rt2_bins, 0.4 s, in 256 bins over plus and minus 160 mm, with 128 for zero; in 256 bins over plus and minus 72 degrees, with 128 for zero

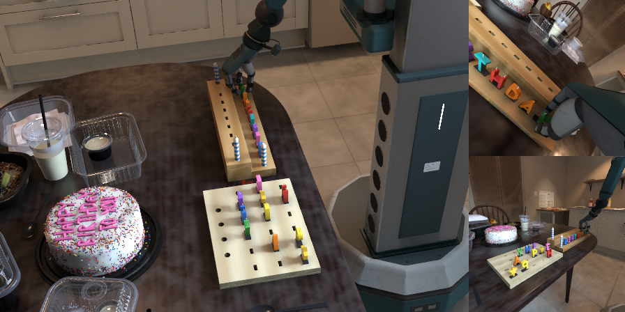R 66 493 46, 1 -13 -99, 2 99 -13, 8, tips 14 28 125, 16 59 125, 6 44 73. Base. Camera -1394 711 1016, 77 -10 -63, -17 -98 -6

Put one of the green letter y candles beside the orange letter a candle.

0 128 127 138 128 128 128 226 129 130 128 128 130 128 128 128 129 128 128 128
